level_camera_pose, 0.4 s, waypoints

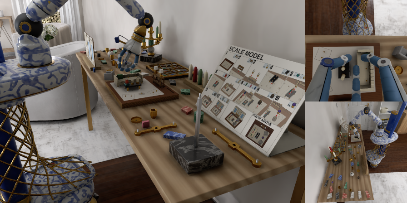R -146 344 1198, -45 89 -11, 9 16 98, 27, tips 0 -21 147, 19 11 146, -18 11 146. Base. Camera 1231, 0 40 92, 100 0 0
R463586549455589489509516598027t500500500i500500500m500500500 B500500500

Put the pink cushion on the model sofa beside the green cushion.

R475583515471595494516512598027
